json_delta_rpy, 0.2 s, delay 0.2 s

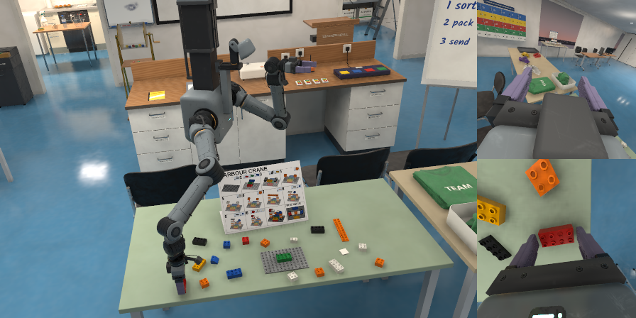R 121 -797 785, 0 0 -100, 37 -93 0, 75. L 518 127 1421, 99 -15 2, -15 -99 3, 94. Base. Camera 734 -1808 2014, -27 83 -50, 96 28 -6

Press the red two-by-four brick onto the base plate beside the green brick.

{"right": {"position": {"x": -0.2, "y": 0.0, "z": -0.4}, "grip": 0.56}}
